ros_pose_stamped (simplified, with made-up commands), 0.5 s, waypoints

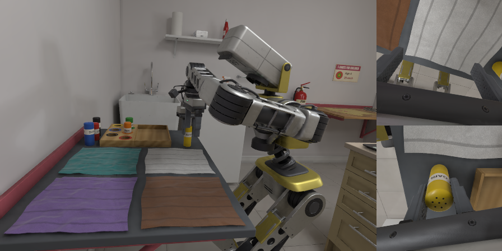R 295 -221 77, 0 0 -100, 99 11 0, 35. L 341 -17 149, 0 0 -100, 0 -100 0, 110. Base. Camera 581 743 363, -27 -93 -25, -96 27 6
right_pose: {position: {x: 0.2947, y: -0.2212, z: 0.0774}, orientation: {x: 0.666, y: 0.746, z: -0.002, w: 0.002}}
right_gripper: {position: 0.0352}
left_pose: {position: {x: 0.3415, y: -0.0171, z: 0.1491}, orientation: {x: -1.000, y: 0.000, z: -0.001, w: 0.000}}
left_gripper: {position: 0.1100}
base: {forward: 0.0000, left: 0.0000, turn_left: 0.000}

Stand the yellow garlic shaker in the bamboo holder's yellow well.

right_pose: {position: {x: 0.3040, y: -0.2336, z: 0.1197}, orientation: {x: 0.702, y: 0.712, z: -0.002, w: 0.001}}
right_gripper: {position: 0.0293}
